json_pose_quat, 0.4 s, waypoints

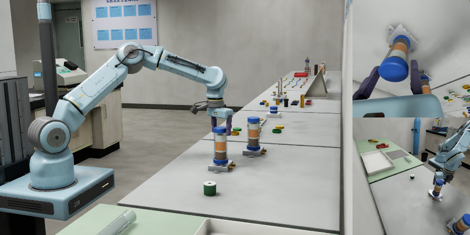R 534 387 149, -1 1 -100, -86 52 1, 66. Camera 967 -1145 498, -35 92 -18, 93 36 -3
{"arm": {"position": [0.534, 0.387, 0.149], "rotation": [0.003, 0.491, -0.871, -0.006], "gripper": 0.066}}

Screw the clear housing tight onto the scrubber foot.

{"arm": {"position": [0.535, 0.372, 0.149], "rotation": [0.003, 0.690, -0.724, -0.005], "gripper": 0.046}}
